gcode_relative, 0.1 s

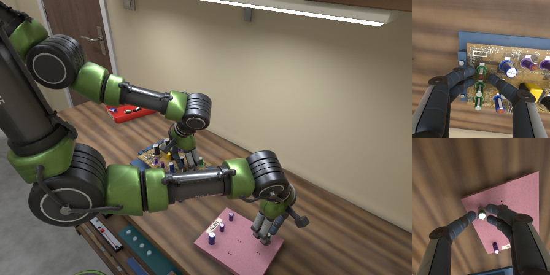R 476 -448 826, -5 1 -100, -99 15 6, 17, tips 0 -18 145, 12 17 146, -12 17 147. L 493 -123 841, 0 -5 -100, 2 100 -5, 22, tips 0 20 145, 12 -19 146, -12 -19 146. Base. Camera 38 -633 1415, 61 56 -56, 68 -73 1

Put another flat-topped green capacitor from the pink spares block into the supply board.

T1 G91 G1 X-0.5 Y-0.1 Z-0.5 A0.0 B0.0 C0.0 S17.8
T2 G91 G1 X0.0 Y0.0 Z0.0 A0.0 B0.0 C0.0 S22.3
